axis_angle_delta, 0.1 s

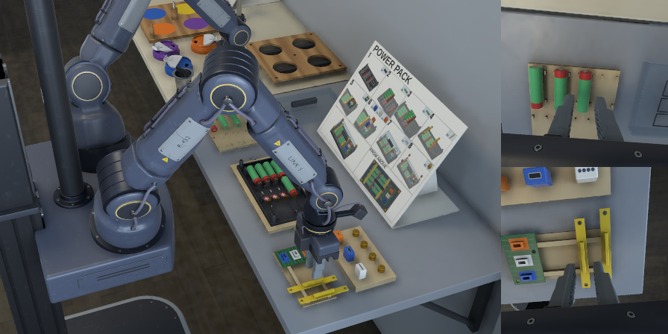R 406 -358 67, 0 0 -100, -2 -100 0, 22. L 470 285 67, 0 0 -100, 100 -2 0, 25. Base. Camera -120 -1261 1169, 30 72 -63, 93 -37 2

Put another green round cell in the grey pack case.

left position: 0.0 -0.1 -0.5
base: 0.0 0.0 0.0
